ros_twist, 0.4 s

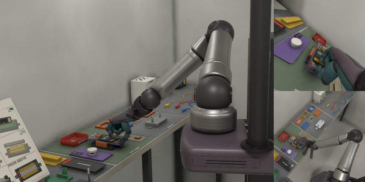R 439 -296 28, 18 -6 -98, 92 -33 19, 2, tips 17 35 103, 18 62 108, 6 43 74, -10 40 66, -21 39 59. Camera 44 1336 638, 18 -95 -24, -98 -17 -4

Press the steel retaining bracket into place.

twist: {linear: {x: -0.001, y: 0.000, z: 0.043}, angular: {x: 0.01, y: 0.03, z: 0.00}}
gripper: {position: 0.009}
thumb: {thumb_x: 0.002, thumb_y: -0.005, thumb_z: 0.007}
index: {index_x: 0.000, index_y: 0.000, index_z: 0.000}
middle: {middle_x: 0.000, middle_y: 0.000, middle_z: 0.000}
ring: {ring_x: 0.000, ring_y: 0.000, ring_z: 0.000}
little: {little_x: 0.000, little_y: 0.000, little_z: 0.000}
